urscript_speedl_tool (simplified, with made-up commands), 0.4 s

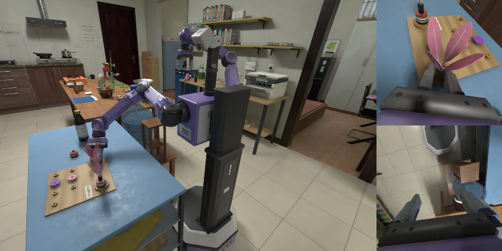R -19 147 1285, 0 100 0, -79 0 -61, 94. L -480 576 748, 11 64 -76, -99 0 -15, 28. Base. Camera 604, 2 42 91, 100 -4 0

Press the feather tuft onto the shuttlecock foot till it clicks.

right: speedl(in_tool([0.000, 0.000, 0.000, 0.00, 0.00, 0.00]), a=5)
right: rq_move(0)
left: speedl(in_tool([0.020, 0.001, -0.017, 0.00, 0.00, 0.00]), a=5)
left: rq_move(255)
set_base([0.000, 0.000, 0.000])
